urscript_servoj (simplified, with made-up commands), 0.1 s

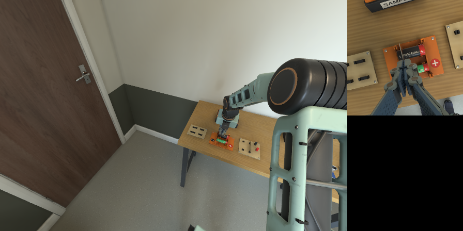R joints -20 41 4 95 -15 30 27, 596 219 88, 28 3 -96, 14 -99 1, 0. Torso joints 336. Base. Camera -9 180 699, 63 39 -67, 53 -85 0
servoj([-0.3567, 0.7112, 0.0715, 1.6534, -0.2684, 0.5162, 0.4749])
rq_move(255)
set_torso([0.336])
set_base([0.000, 0.000, 0.0000])

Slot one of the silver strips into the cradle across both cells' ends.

servoj([-0.3779, 0.7235, 0.0743, 1.6324, -0.2605, 0.5313, 0.4927])
set_base([0.000, 0.000, -0.0001])
